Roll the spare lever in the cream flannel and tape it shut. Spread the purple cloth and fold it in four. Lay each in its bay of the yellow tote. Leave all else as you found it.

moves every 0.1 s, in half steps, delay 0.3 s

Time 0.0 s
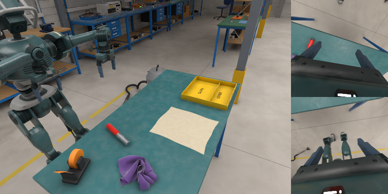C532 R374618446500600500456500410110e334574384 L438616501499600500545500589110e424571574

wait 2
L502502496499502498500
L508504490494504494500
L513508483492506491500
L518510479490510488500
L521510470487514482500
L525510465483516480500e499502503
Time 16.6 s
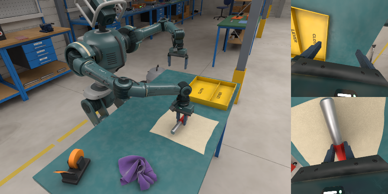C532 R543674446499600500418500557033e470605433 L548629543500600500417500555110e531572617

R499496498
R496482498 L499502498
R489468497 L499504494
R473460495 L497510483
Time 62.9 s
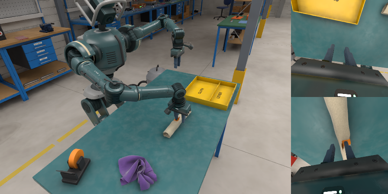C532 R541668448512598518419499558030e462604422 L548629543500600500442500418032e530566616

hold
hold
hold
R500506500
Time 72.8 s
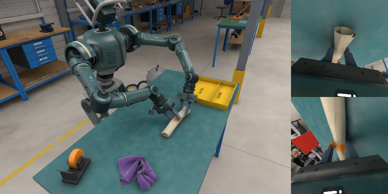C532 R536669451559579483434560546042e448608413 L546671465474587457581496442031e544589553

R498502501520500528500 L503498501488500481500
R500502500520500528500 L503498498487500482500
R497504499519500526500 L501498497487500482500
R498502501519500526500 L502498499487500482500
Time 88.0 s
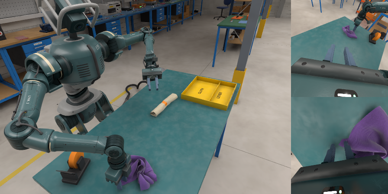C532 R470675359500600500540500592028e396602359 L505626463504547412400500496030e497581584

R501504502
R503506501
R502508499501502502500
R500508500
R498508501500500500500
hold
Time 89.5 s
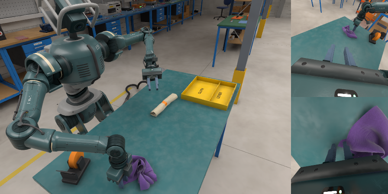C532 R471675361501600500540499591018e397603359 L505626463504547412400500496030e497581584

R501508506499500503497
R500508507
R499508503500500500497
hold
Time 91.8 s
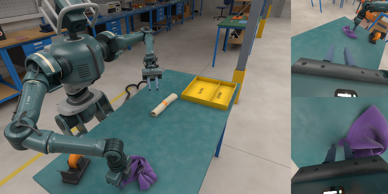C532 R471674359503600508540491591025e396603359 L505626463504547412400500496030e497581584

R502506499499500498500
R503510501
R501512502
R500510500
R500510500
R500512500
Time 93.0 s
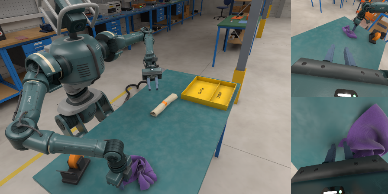C532 R471676359503600508540492591025e396603359 L505626463504547412400500496030e497581584

R503508508500500500495
R503508508
R501510506500500500496
R501508509
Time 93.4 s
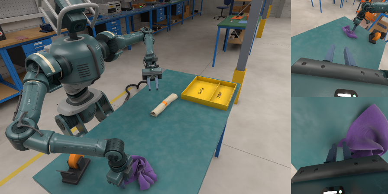C532 R472676361504600508540491591015e397604359 L505626463504547412400500496030e497581584

R499510506499500503497
R499510503
R497510499501500502497
hold
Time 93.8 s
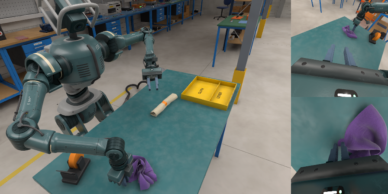C532 R473676362505600508540491591007e397604359 L505626463504547412400500496030e497581584

R497510499
hold
hold
hold
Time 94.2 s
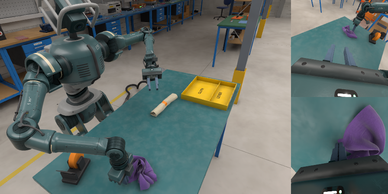C532 R473676362504600508540491591001e397604359 L505626463504547412400500496030e497581584

hold
R497494499 L501502497
R498474501 L499504494
R503448505498498501500 L496504493
R505432511497492499500 L494504494
R508418521499484498500 L496506493
R511412529500478500500 L497506492
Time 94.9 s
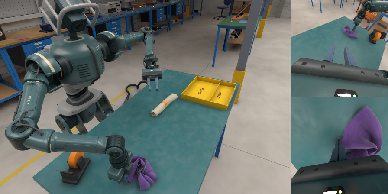C532 R473670363503600508540491591001e397602359 L504627462504547412400500496030e497581583

R514404538497472499500 L497506492
R516402544497468499500 L496506493
R517400546497466499500 L496506493
R517400546497466499500 L495508492
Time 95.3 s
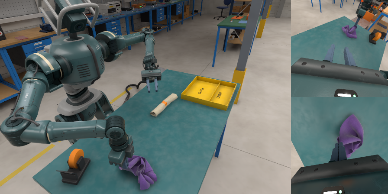C532 R475651369503600507525493597001e398595357 L504628460504547412400500496030e499582581

R517402546498466501500 L495506492
R519400545498466501500 L496506493
R518404548497464499500 L495506492
R520408554497460499500e539440518 L494508490
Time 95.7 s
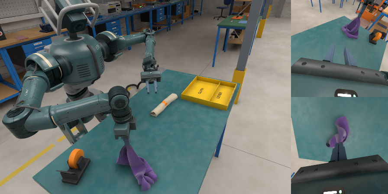C532 R478629379502600505499495600001e405587358 L502629459504547412400500495030e500583580

R522410562497454499500e541420524 L491512486
R525416567497450499500e545414533 L492512484
R527422573496446500500e544420541 L490514480
R529426576496442500500e545420550 L489516479
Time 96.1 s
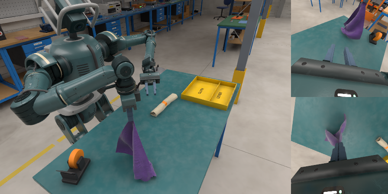C532 R483609390502600503469497595001e414574362 L501631456504547412400500495030e502585577

R528428575498442501500e538422554 L487516480
R526432571498446501500e538434557 L488516481
R522442562498454501500e533448553 L491512482
R516456549498462501500e521456546 L493510485
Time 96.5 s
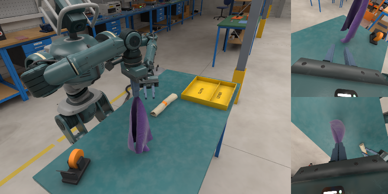C532 R489593406500600501433499574001e423556373 L499634452504547412400500495030e505590573

R509476525498480501500e510474527
Re502490511 Le498510501
hold
R500500500502500499500
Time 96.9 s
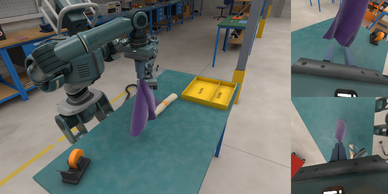C532 R492583417499600499415499553001e428547382 L497636449504547412400500495030e507593570

hold
R500500500
hold
hold
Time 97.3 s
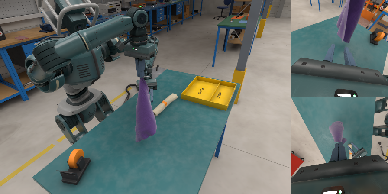C532 R492583417499600500415499553001e428547382 L497636449504547412400500495030e507594570

hold
hold
hold
hold
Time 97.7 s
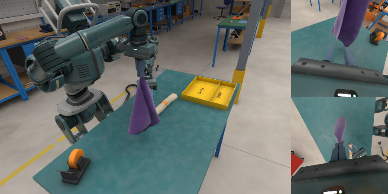C532 R492583416499600500415499553001e428547382 L497636449504547412400500495030e507594570

hold
hold
hold
hold
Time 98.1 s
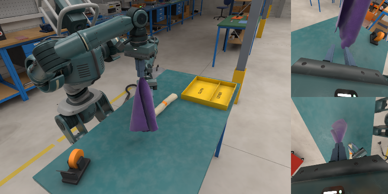C532 R492583416499600500415499553001e428547382 L497636449504547412400500495030e507594570

hold
hold
hold
hold
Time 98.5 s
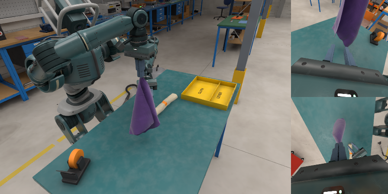C532 R492583416499600500415499553001e428547382 L497636449504547412400500495030e507594570

hold
hold
hold
hold
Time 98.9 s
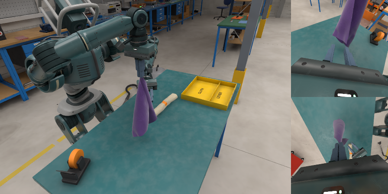C532 R492583416499600500415499553001e428547382 L497636449504547412400500495030e507594570

hold
hold
hold
hold
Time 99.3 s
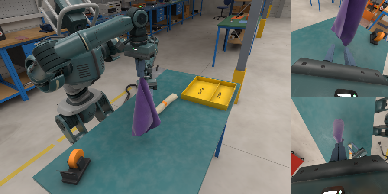C532 R492583416499600500415499553001e428547382 L497636449504547412400500495030e507594570

hold
hold
hold
hold
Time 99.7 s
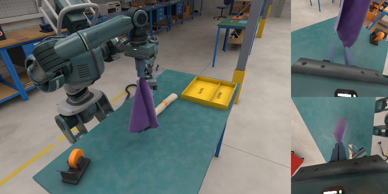C532 R492583416499600500415499553001e428547382 L497636449504547412400500495030e507594570

hold
hold
hold
hold
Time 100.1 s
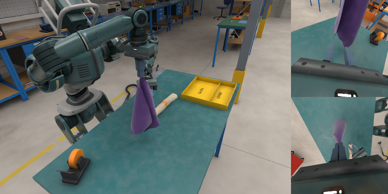C532 R492583416499600500415499553001e428547382 L497636449504547412400500495030e507594570

hold
hold
hold
hold
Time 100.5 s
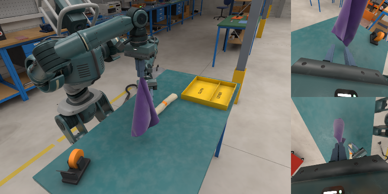C532 R492583416499600500415499553001e428547382 L497636449504547412400500495030e507594570

hold
hold
hold
hold
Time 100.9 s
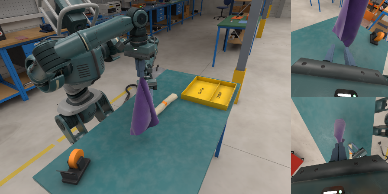C532 R492583416499600500415499553001e428547382 L497636449504547412400500495030e507594570

hold
hold
hold
hold
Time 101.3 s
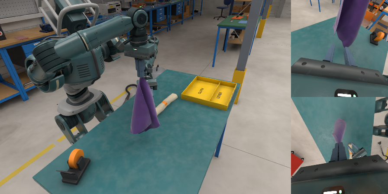C532 R492583416499600500415499553001e428547382 L497636449504547412400500495030e507594570

hold
hold
hold
hold
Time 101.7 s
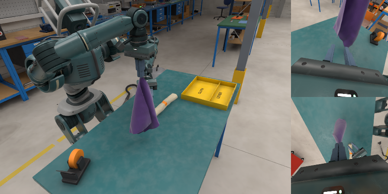C532 R492583416499600500415499553001e428547382 L497636449504547412400500495030e507594570

hold
hold
hold
hold
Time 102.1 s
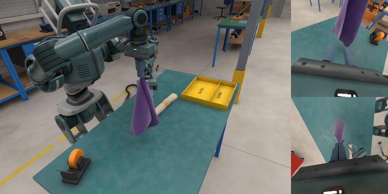C532 R492583416499600500415499553001e428547382 L497636449504547412400500495030e507594570

hold
hold
hold
hold
